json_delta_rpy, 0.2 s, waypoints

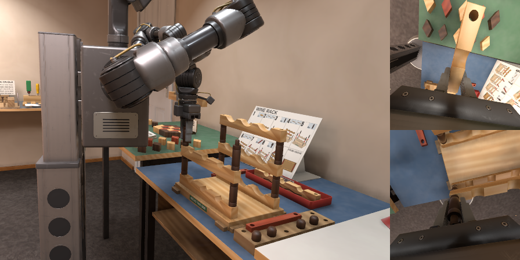R 285 30 201, 0 0 -100, 27 -96 0, 26. L 334 372 307, 0 0 -100, 96 28 0, 24. Base. Camera 44 -1050 439, 24 95 -19, 97 -24 5

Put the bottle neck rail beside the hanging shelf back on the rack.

{"right": {"position": {"x": 0.0, "y": 0.5, "z": 0.0}, "grip": 0.37}, "left": {"position": {"x": 0.0, "y": -0.1, "z": 0.5}, "rotation": {"roll": -0.1, "pitch": 0.0, "yaw": 0.0}, "grip": 0.00}}
